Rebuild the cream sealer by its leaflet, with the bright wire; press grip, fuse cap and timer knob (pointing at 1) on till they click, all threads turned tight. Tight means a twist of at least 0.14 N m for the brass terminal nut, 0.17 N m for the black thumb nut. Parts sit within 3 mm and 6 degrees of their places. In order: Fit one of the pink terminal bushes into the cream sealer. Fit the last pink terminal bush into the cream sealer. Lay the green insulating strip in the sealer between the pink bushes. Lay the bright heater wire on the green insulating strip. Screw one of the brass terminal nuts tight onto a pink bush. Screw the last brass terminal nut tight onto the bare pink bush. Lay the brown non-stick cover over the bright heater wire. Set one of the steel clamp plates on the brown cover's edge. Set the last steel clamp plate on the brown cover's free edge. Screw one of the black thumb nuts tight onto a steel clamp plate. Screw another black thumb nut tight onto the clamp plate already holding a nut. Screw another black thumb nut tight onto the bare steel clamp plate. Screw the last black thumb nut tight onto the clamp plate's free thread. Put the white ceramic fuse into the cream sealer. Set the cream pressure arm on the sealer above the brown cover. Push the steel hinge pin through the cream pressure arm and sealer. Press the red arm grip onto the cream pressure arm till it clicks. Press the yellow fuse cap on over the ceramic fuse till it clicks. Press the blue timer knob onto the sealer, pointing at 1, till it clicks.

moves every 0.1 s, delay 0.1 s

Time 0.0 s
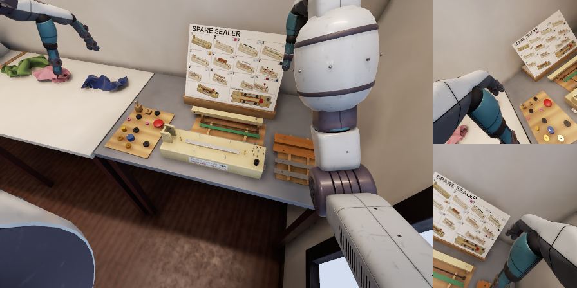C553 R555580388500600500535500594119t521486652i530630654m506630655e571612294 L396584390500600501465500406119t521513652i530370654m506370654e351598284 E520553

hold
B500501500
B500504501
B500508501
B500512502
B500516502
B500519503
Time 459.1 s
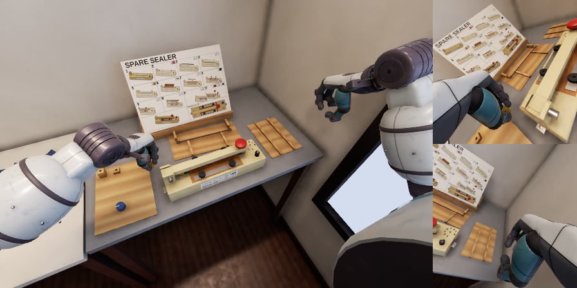C549 R588610371501600501484500599010t524537633i526580636m509555592e632630270 L444648354500600500488500401007t522456653i533428654m509429654e364609239 E476548

L547487527e531505545
L548486524e532503543
L550486520e533503540
L552485516501499500500e534502537
L553486511e535501535
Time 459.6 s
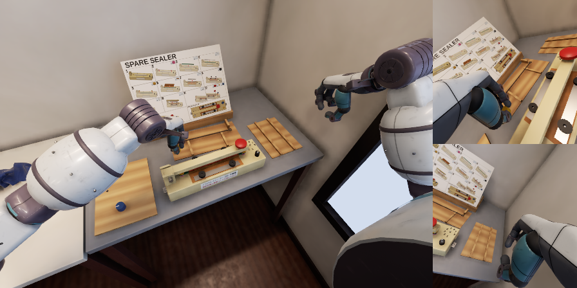C549 R589610371501600501484500599010t524537633i526580636m509555592e633630270 L468641366500600500488500401007t522456653i533428654m509429654e380611261 E476548

L554487506501500501500
L554486503
L554486501
L554487501e538498528
L554487501e539496527
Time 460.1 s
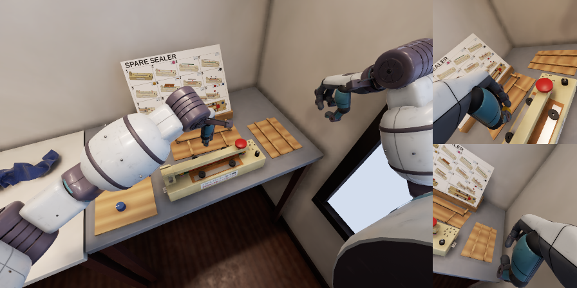C549 R588610371501600501484500599010t524537633i526580636m509555592e632630270 L495634368499600501488500401007t522456653i533428654m509429654e399612278 E476548

L554486501501500500500e540495526
L554487500i499506498e542495525
L555488500e543495523
L554490501e543493522
L550497501e534482523
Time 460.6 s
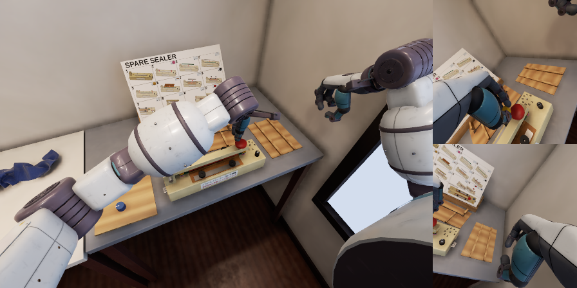C549 R588610371501600501484500599010t524537633i526580636m509555592e632630270 L523628369499600501489501401007t522456653i534428654m509429654e419609291 E476548

L543508501e521474522
L531516501t500487496m499507497e510472518
L517524500t501485496i499507498m499508497e501479511
L506524500t501484495i499508498e495486506
L500520500t501483494i498509497m500509496e494491503
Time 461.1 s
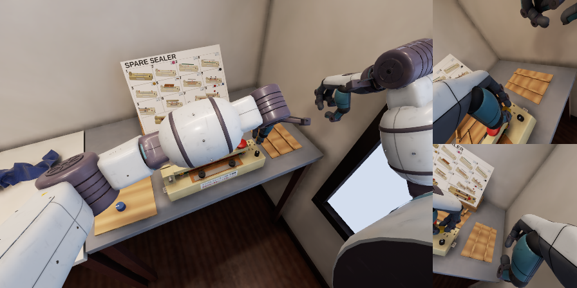C549 R588610371500600501484500599010t524537633i526580636m509555592e632630270 L540634369499600501488501401006t522455653i534428655m508429655e430599300 E476548

L499514500e495495501
Lt500489496i498507497m500506497e497497501
Lt500489497
hold
Lm500505498
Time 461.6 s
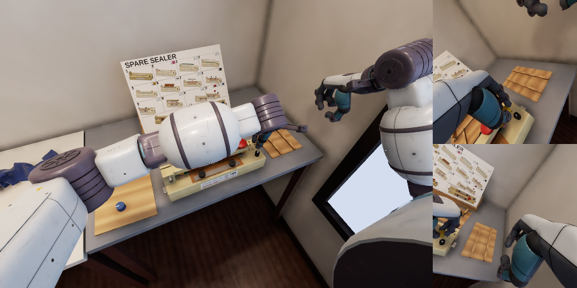C549 R589610371500600501484500599010t524537633i526580636m509555592e632630270 L540639369499600501488501401006t522455653i534428654m509430654e428596301 E476548

hold
L500503499
L500505499501500500500
L501506498502500500500
L502505499
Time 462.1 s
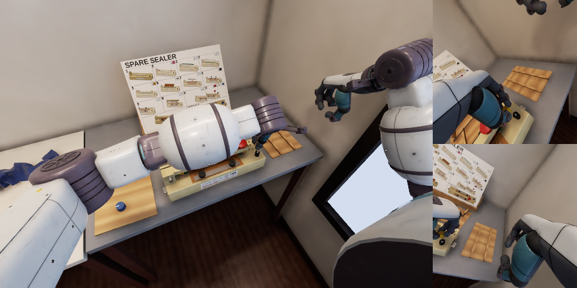C549 R589610371500600501484499599010t524537633i526580636m509555592e632630270 L540640368499600502488502401006t522456653i534428654m509430655e428596301 E476548

L503505499
L503506500
L503506500
L502506500
L501506500
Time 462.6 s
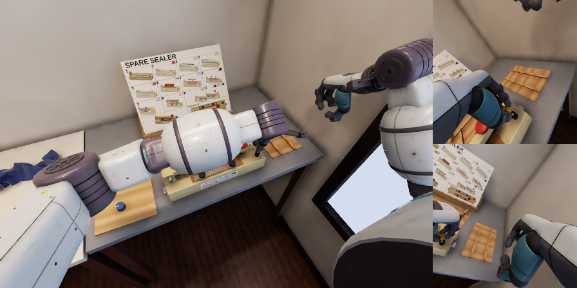C549 R589610371500600501484499599010t524537633i526580636m509555592e632630270 L541643368499600503488503401006t522456653i534428654m509430655e429598300 E476548

L500506500
L500505500
L500504500
L500504500
L499504500
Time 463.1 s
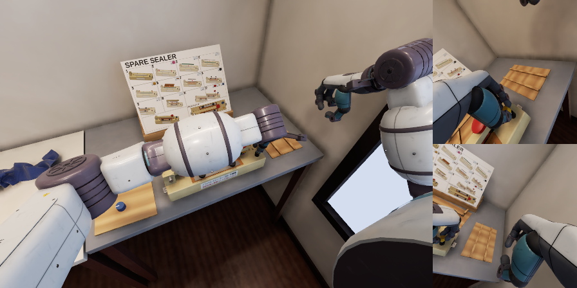C549 R589610371500600501484499599010t524537633i526580636m509555592e632630270 L541645368499600503488503401006t522456653i534428654m509430655e430599300 E476548

L499504500
L500504500
L500504500
L500504500
L500503500
